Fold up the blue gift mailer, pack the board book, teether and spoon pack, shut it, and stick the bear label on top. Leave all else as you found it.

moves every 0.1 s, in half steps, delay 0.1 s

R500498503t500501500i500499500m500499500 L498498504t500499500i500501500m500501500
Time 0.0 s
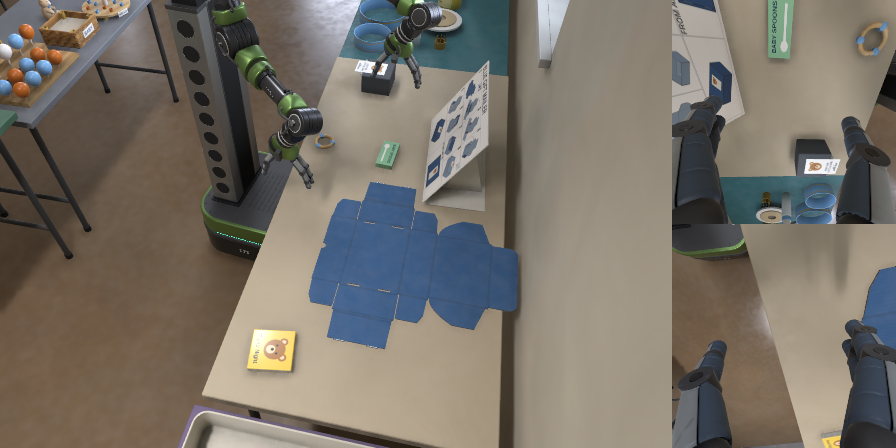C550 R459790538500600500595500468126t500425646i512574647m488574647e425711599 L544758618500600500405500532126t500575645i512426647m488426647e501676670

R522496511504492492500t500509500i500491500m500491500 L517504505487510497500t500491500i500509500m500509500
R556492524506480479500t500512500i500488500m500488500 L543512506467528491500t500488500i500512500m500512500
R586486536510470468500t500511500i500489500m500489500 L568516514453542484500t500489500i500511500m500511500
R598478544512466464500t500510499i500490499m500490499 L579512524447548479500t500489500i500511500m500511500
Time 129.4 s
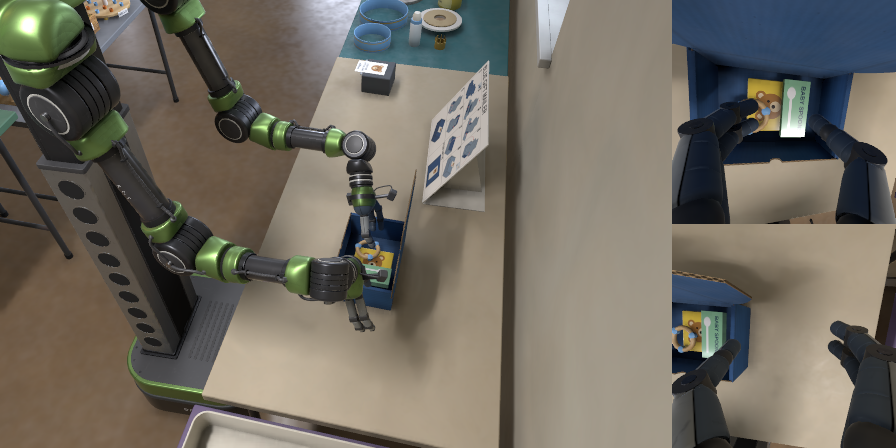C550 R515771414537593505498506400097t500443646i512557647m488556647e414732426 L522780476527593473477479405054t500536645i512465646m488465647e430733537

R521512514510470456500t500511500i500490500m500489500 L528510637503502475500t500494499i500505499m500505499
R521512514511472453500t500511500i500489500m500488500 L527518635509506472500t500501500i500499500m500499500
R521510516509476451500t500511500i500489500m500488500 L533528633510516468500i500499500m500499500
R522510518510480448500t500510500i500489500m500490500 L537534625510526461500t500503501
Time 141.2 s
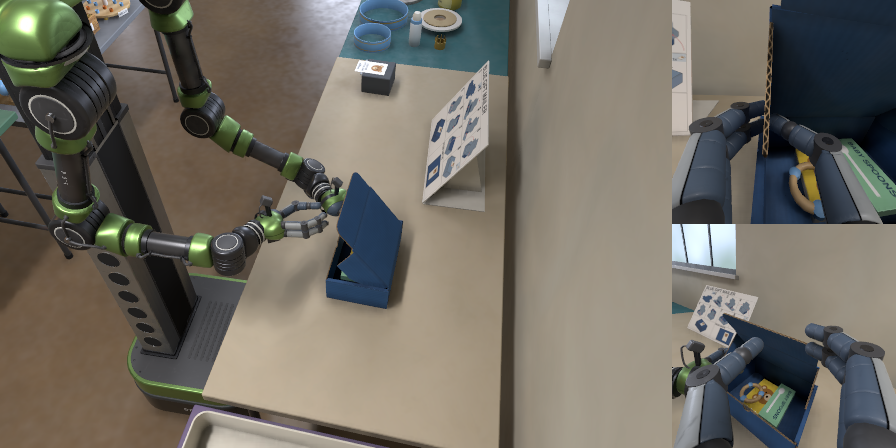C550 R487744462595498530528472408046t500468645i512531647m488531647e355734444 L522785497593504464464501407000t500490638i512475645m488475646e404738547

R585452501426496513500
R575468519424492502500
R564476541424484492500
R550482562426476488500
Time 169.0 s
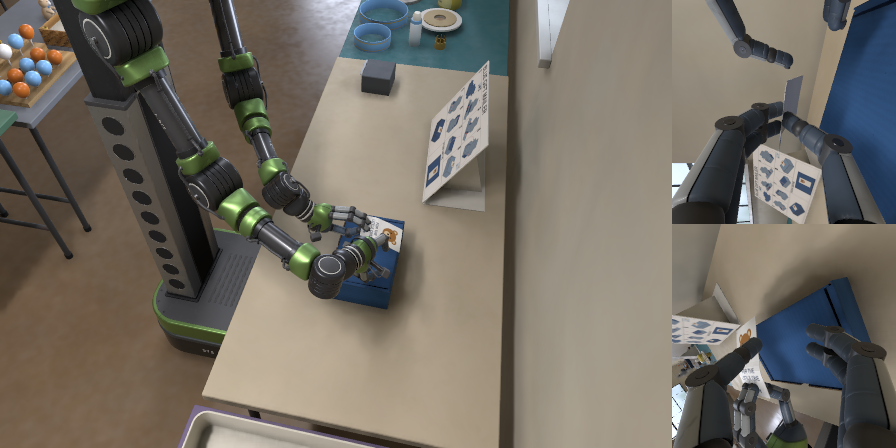C550 R523778451539579547449561440048t500467646i512532646m488532646e426726467 L515773474598508480492600502000t500504644i512493646m488493645e431727562

R502504532 L482548509503504523500
R506506536 L481538508507502531500
R508508548 L479528506509502537500
R511510555 L479524506509502539500
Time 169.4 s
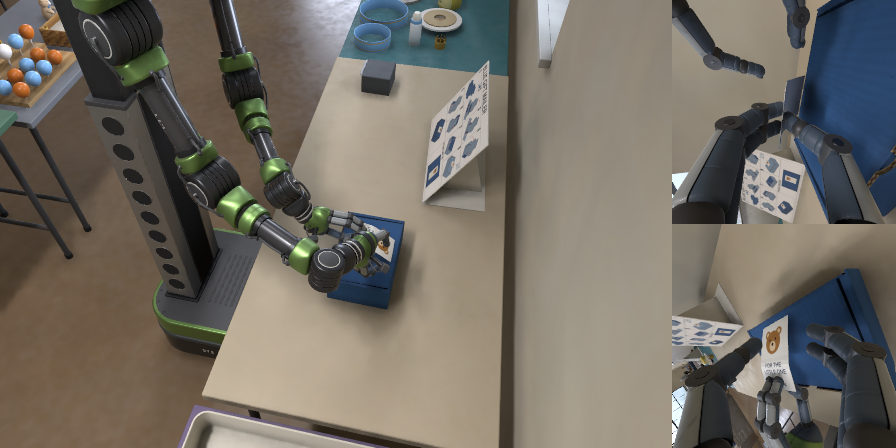C550 R524778455541578547448562441048t500467646i512532646m488532646e424728470 L512781474595521478480598505000t500504644i512493646m488493645e431728563

R514514566 L482524507509500539500
R515518570 L488522504510500541500
R514522568 L490520503511500542500
R512522560 L491518502510500544500t500478487m500522488
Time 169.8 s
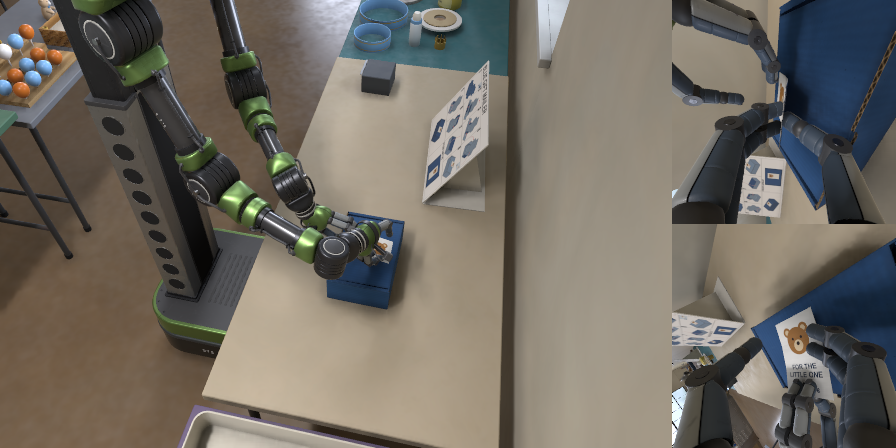C550 R527782467541579547448562441048t500467646i512532646m488532646e423730475 L509786475585548480453588511000t500504644i512493646m488493645e433727562

R507524543 L493516503507500538500
R503522526 L494510502507500531500
R500522513 L495504504505500519500
R499520506
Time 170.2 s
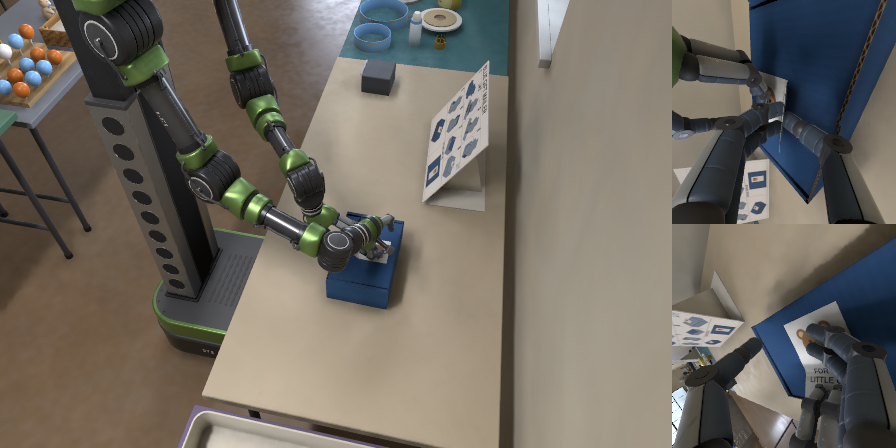C550 R528786474541578547448562441048t500467646i512532646m488532646e423731478 L508790475573567483435575515000t500504644i512493646m488493645e438723558

R498516504
R498516504i500501501m500501501
R498514504
Ri500504502m500504502
